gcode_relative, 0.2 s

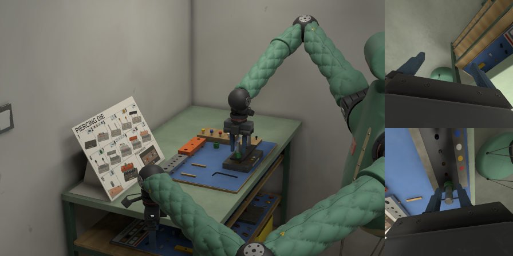R 508 -395 96, 0 0 -100, -91 42 0, 36. L 814 91 -3, 0 0 -100, 0 -100 0, 110. Base. Camera 681 1643 960, 0 -94 -35, -100 0 0

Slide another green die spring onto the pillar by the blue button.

T1 G91 G1 X0.3 Y-2.2 Z30.0
